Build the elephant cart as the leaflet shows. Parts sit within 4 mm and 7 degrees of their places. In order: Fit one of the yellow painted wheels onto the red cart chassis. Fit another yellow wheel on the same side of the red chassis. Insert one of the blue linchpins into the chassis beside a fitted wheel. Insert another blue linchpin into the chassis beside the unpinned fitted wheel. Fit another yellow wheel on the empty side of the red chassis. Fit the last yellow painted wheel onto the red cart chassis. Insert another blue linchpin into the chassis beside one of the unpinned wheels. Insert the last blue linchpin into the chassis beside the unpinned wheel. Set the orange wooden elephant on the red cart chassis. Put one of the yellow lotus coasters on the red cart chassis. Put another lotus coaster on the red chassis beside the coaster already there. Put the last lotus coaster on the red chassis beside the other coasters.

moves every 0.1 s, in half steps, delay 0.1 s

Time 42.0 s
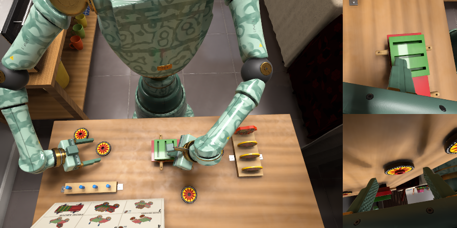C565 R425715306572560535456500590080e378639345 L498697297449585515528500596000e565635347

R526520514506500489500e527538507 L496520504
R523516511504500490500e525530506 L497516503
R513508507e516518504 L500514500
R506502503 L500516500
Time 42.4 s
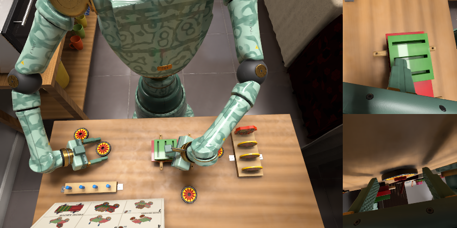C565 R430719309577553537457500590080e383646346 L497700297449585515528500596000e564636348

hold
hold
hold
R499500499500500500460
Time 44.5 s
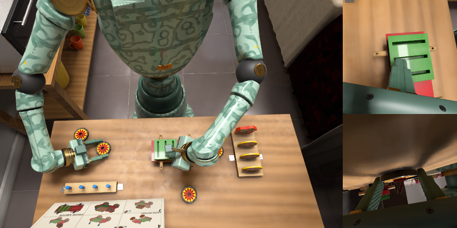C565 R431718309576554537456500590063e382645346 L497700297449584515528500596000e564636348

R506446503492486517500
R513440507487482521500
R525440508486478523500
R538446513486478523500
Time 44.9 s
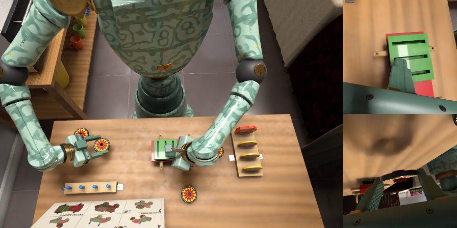C565 R434705310561568540445500584063e373635347 L497700297449584515528500596000e563636348

R551456514483478523500
R558470515480478523500
R565480517479476521500
R568488517480478520500
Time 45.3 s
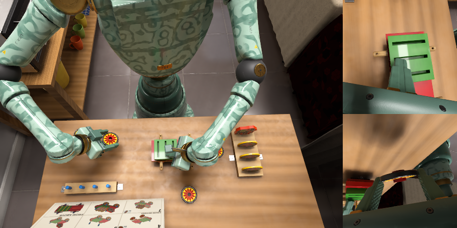C565 R446698314541583538431500573063e375632342 L497700297449584515528500596000e563636348

R569494515479478518500
R569496515479478518500
R571498517476478518500
R571500514475478517500
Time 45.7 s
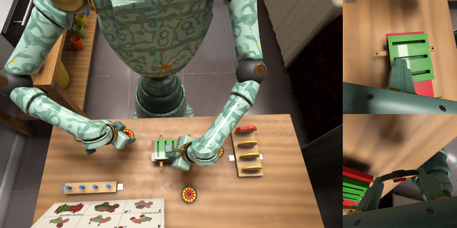C565 R462697318522593528420500560063e385636334 L497700297449584515528500596000e563636348

R571498514475478517500
R572498515475478514500
R574498514473478513500
R572498512473478513500
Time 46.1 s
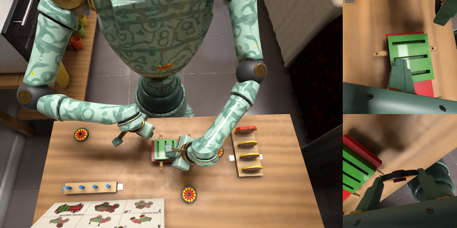C565 R478696321506599512411500546063e403640325 L497700297449584515528500596000e563636348

R574496514473478513500
R574496514473478510500e595512484
R575496512472478509500
R575500512470478507500
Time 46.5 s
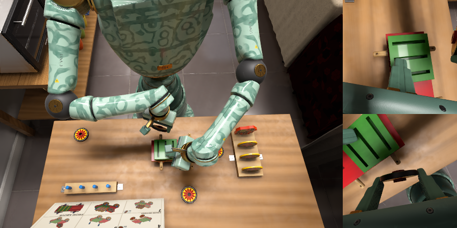C565 R492696324498600494405500532063e418641321 L497700297449584515528500596000e564636348

R576504511470478507500
R575510512472478506500
R572520512472478503500
R567530510470478502500
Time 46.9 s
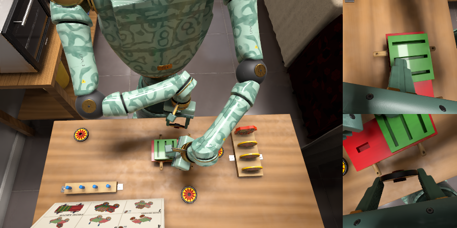C565 R511698327495595468401499514063e444643323 L497700297449584515528500596000e564636348

R552546507472478500500
R538556504473478499500
R521554501479482499500
R507544499487490499500
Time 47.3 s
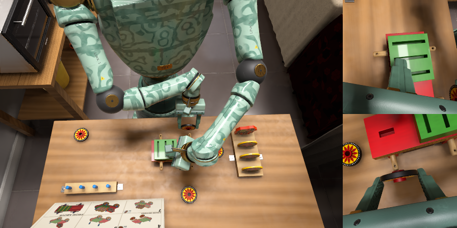C565 R520708328500586449400500499063e453648330 L497700297449584515528500596000e564636348

R500532497
R499518499500498500500
hold
R499504499
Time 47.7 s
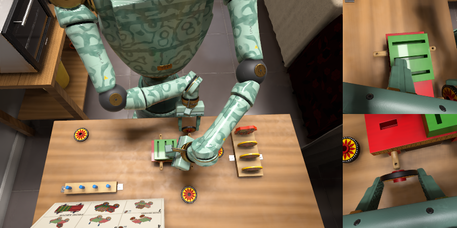C565 R520713328502585447400500496063e453649331 L497700297449584515528500596000e564636348

R499502499
hold
R499502499
R503510497
R504516496497502500500
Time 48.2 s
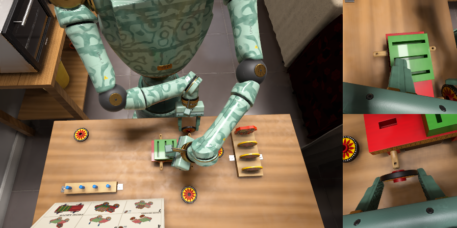C565 R520714328502585447400500496063e454649332 L497700297449584515528500596000e564636348

R504512493
R501504490
R500500486
R500500486
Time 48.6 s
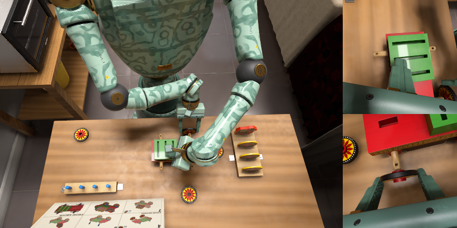C565 R521715326501584446400500497063e454650332 L497700297449584515528500596000e564636348

R500500483
R500500480
R500500477
R501500476
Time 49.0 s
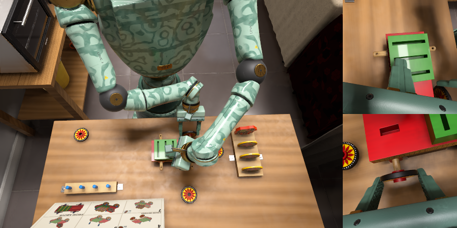C565 R521715322501584446400500497063e454649331 L497700297449584515528500596000e564636348

R501500473e500486489
R501500476
R500500486
hold
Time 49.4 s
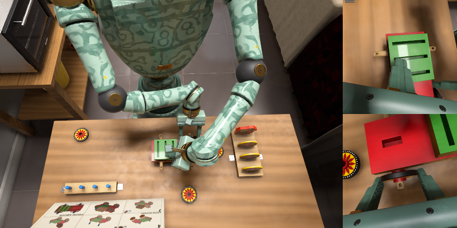C565 R521715318501584446400500497063e454647329 L497700297448584515528500596000e564636348

hold
R499500496500500500517
hold
R500500497
hold
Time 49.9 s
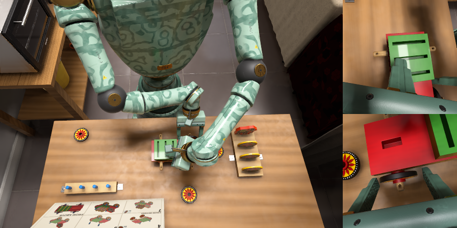C565 R521715318501585447400500497080e454646329 L497700297449584515528500596000e564636348

R499490504
R499470513
R490452518508498500500
R472438520521496501500e465478468
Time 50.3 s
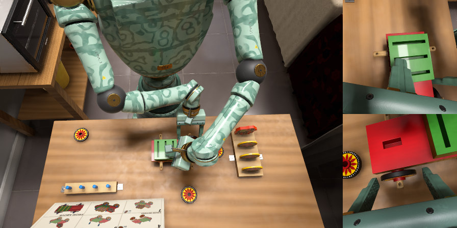C565 R521711320502585447400500497080e452646328 L497700297448584515528500596000e564636348

R445442513530496504504e438470458
R418458503534496503500e411472459
R400478496537494503500
R392494492537494506500
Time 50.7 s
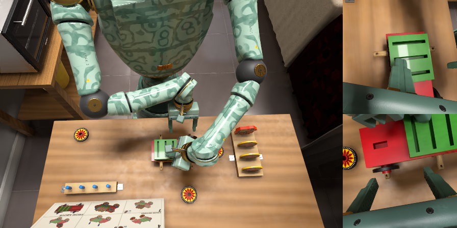C565 R507700322503594467400500493084e433640320 L497700297448584515528500596000e563636348

R392504489537494506500
R394508488537494506500
R392510486537494506500
R391510488537496506500
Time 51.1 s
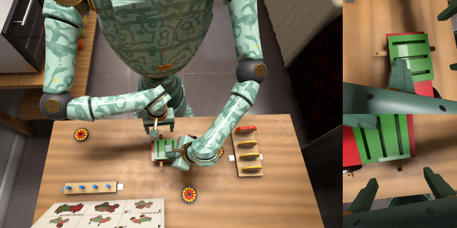C565 R484700321501600494401500488084e409635320 L497700297448584515528500596000e564636348

R392508489535496507500
R392508486537494508500
R392508486537494508500
R392506486535494507500
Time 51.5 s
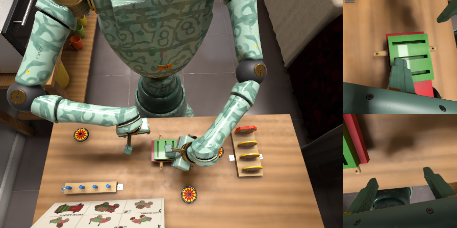C565 R460702318496598521401500484084e392629325 L497700297449584515528500596000e564636348

R395506486535494507500
R392504486535494510500
R394504488535494510500
R394506485534494508500
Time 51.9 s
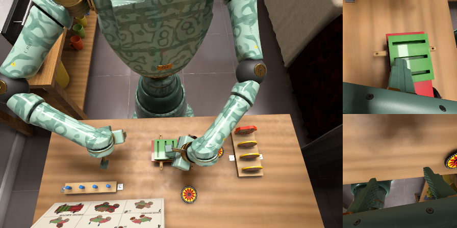C565 R437703316491589545402500479084e385626328 L497700297449584515528500596000e564636348

R392510486535494510500
R397516490534494511500
R411522493530494510500
R431530499525494508500
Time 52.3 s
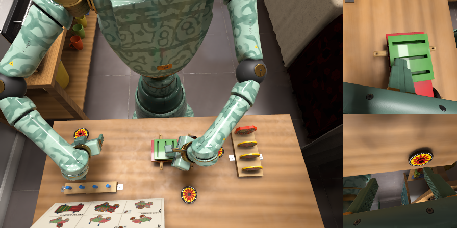C565 R414706314484573567403501476084e387627327 L497700297449584515528500596000e564636348

R456532504517494508500
R480528506509496506500
R493520504
hold
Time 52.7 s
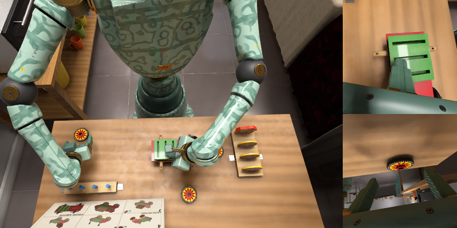C565 R405711315480564574404501473084e391631326 L497700297449584515528500596000e564636348

hold
hold
R496510513504500501500
R492522525510500504496
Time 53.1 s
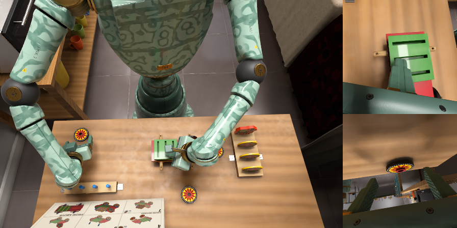C565 R405712316479564574404500473084e392633327 L497700297449584515528500596000e564636348

R489526531513500504500
R490524533513500504500
R492520528511500503500
R493518524511500503500
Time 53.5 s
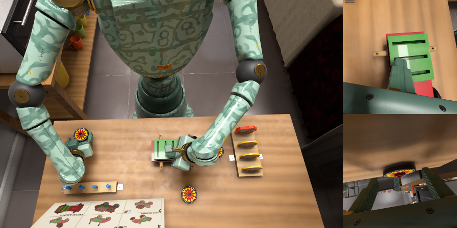C565 R403718323478556580404500473080e395638328 L497700297449584515528500596000e564636348

R496510513
hold
hold
R500500497500500500460
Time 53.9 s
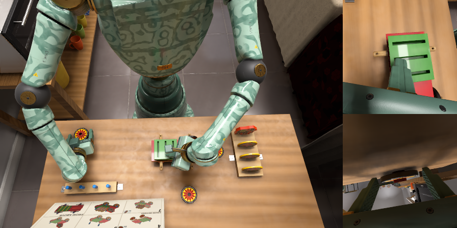C565 R402719326477553582404500473080e396639328 L497700297449584515528500596000e564636348

R500500497500500500460
R501500499500500500460
R500500500500500500490
R499502499500500500490
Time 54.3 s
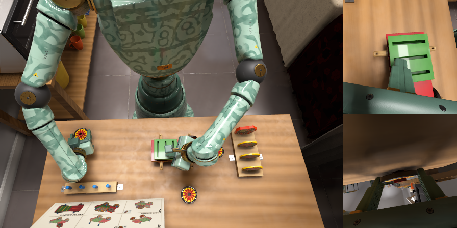C565 R402719326477553582404500473063e396639328 L497700297449584515528500596000e564636348

R499502499500500500490
hold
hold
hold
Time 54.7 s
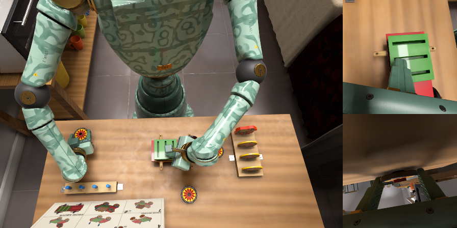C565 R402719326477553582404500473063e396639328 L497700297449584515528500596000e563636348

hold
hold
R504484499496500499500
R510466499492502497500
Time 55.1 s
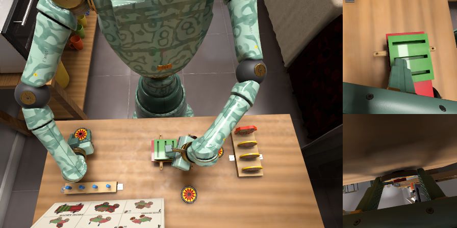C565 R402719326477553581404500473063e394638329 L497700297449584515528500596000e564636348

R525460500482504493500
R547464501473506490500
R562472503469506492500
R571480503466506492500
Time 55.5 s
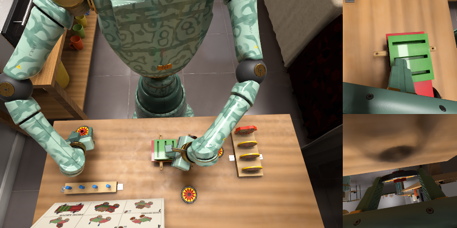C565 R410711326482568571403500476063e383629331 L497700297449584515528500596000e563636348

R576486503465506490500
R576490503467508490500e484498513
R576494503467508490500
R575496501466506492500
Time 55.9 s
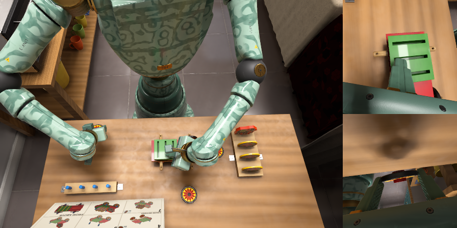C565 R426708327489585552402500480063e379627334 L497700297449584515528500596000e564636348

R578496501465506493500
R575496501466506492500
R575494501466506492500
R575494501465504493500
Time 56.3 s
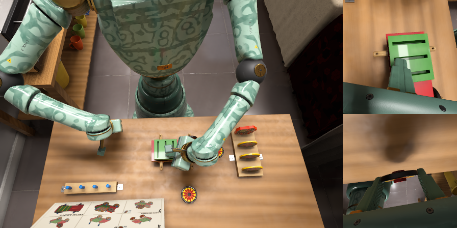C565 R443707327495596527401500485063e382629333 L497700297449584515528500596000e564636348

R575494501465504493500
R576494500465506493500
R575494498465506496500
R574494500465506496500
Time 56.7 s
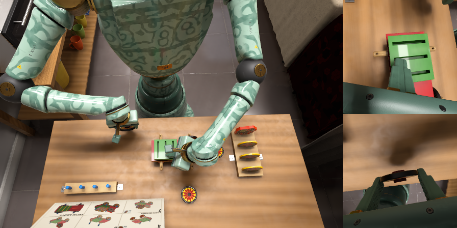C565 R460705327500600501401500489063e391636329 L497700297449584515528500596000e564636348

R576494500463506494500
R575496501465506496500
R574500500465506496500
R572508498463506497500
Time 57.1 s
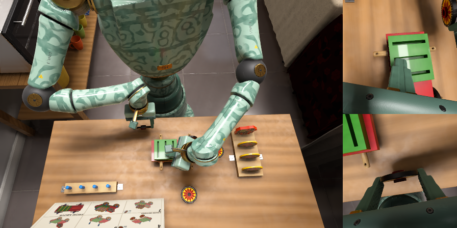C565 R476704327502597474400500493063e407645327 L497700297449584515528500596000e564636348

R564520498465506499500
R554532500467504496500
R531536500475502497500
R510534499486502500500
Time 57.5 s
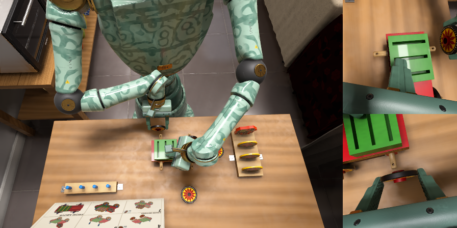C565 R489708327501588452400500497063e419652331 L497700297448584515528500596000e564636348

R500528497e508504503
R499520499
R499508499500500500500
hold
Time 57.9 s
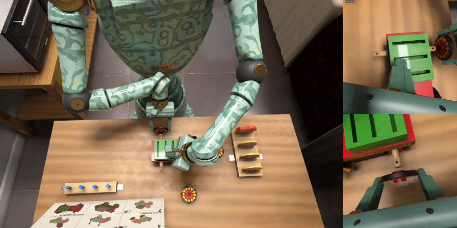C565 R490714327501584446400500498063e422655333 L497700297449584515528500596000e564636348

R499502499
hold
hold
R501502493
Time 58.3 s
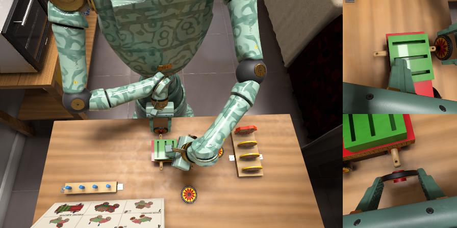C565 R490714327501584446400500498063e422655333 L497700297448584515528500596000e564636348

R501506487501498499500
R500504486
R499502484
R500500480
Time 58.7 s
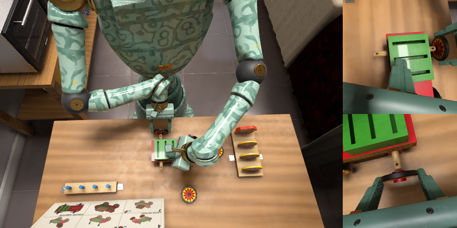C565 R490715325502585447400500497063e422654332 L497700297448584515528500596000e564636348

R501500479
R500500477
R501500476
R501500476e504488487
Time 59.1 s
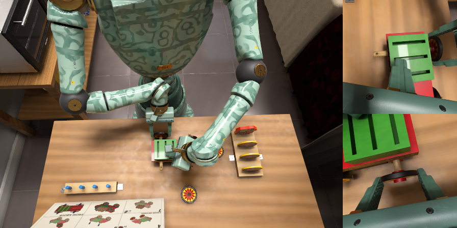C565 R490715320502585447400500497063e421652330 L497700297448584515528500596000e564636348

R501500476
R501500484
hold
R500500497
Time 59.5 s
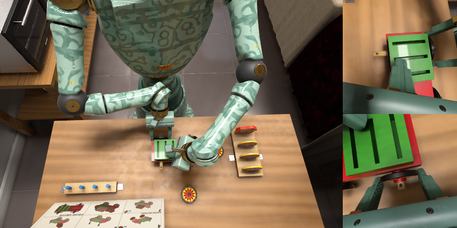C565 R490715317502585447400500497063e421650328 L497700297449584515528500596000e564636348

hold
hold
hold
hold
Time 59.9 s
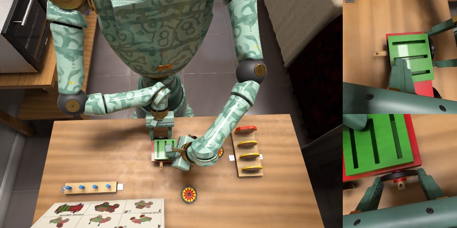C565 R490715317502585447400500497063e421650328 L497700297449584515528500596000e564636348

R500500497499500501517
hold
hold
hold
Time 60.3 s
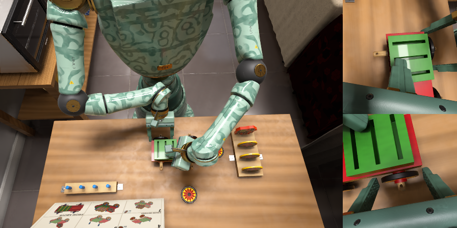C565 R491715316501584446400500497080e422650328 L497700297448584515528500596000e564636348

R500500500
R499484507
R497464514503500500500
R490446510e486488492
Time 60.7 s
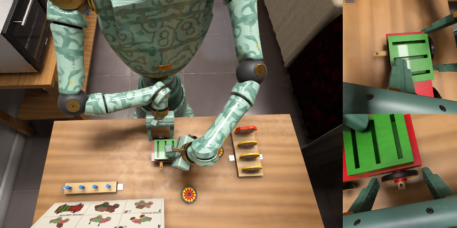C565 R490712318501585447400500497080e421650328 L497700297448584515528500596000e564636348

R480434497506500500500e476476485
R462440473508502500500e453464479
R445452451510502501460e435452478
R435466435510500501460e426446483
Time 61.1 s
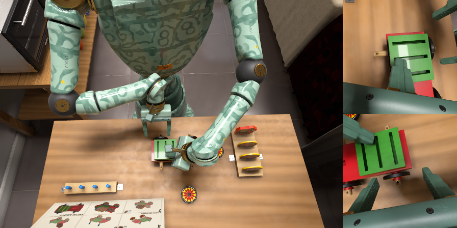C565 R484699315501587451400500498077e411643324 L497700297448584515528500596000e563636348

R433480431508500500472e426448492
R432490427507502501500
R433494428510502501500
R433496425510500501500
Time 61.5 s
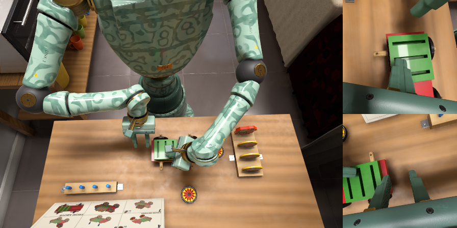C565 R469695301501590457400500498034e396632324 L497700297449584515528500596000e564636348

R433496425508500500500
R433500425508500500500
R433502428508500500500
R436508428507502501500
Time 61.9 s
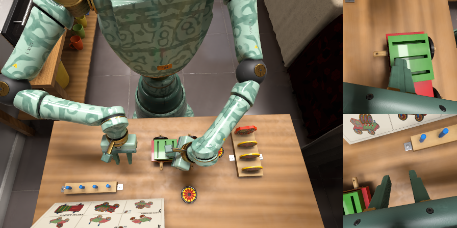C565 R456695287501593462400500498034e388627326 L497700297449584515528500596000e564636348

R439516431507502501500
R455528446507500501500
R469536463506500500500
R484532479
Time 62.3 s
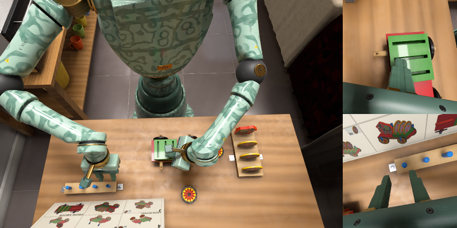C565 R442699272500595468400500499034e385625327 L497700297449584515528500596000e564636348

R497522492
R500512497
hold
hold
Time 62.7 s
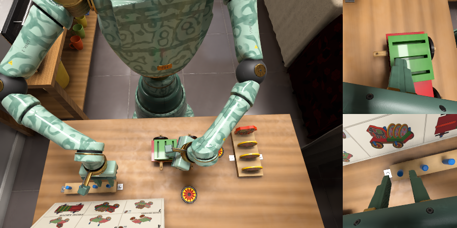C565 R441703270500595469400500499034e386626327 L497700297449584515528500596000e564636348

hold
hold
hold
R503516497
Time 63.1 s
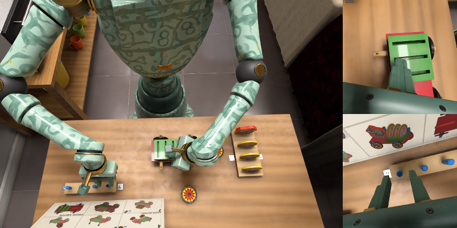C565 R441703270500595469400500499034e386626327 L497700297449584515528500596000e564636348

R501532496e514508494
R501536496
R500532497
R500520500
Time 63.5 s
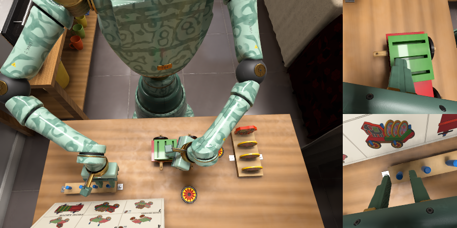C565 R441709269500595469400500499034e388628327 L497700297449584515528500596000e563636348

hold
hold
R500500500501500501466
hold
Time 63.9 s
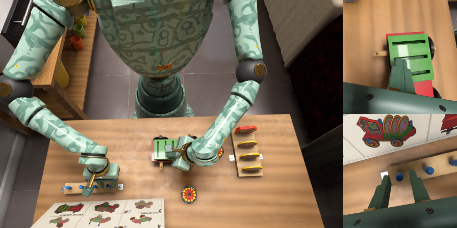C565 R441711270500595469400500499034e389629327 L497700297449584515528500596000e563636348

R500502497
hold
hold
hold
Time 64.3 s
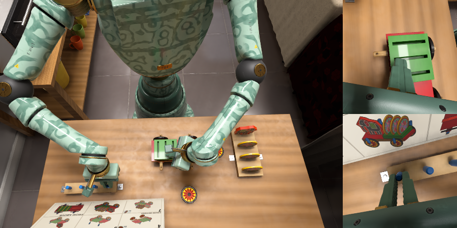C565 R441711270500595469400500499011e389629327 L497700297449584515528500596000e563636348

hold
hold
hold
hold
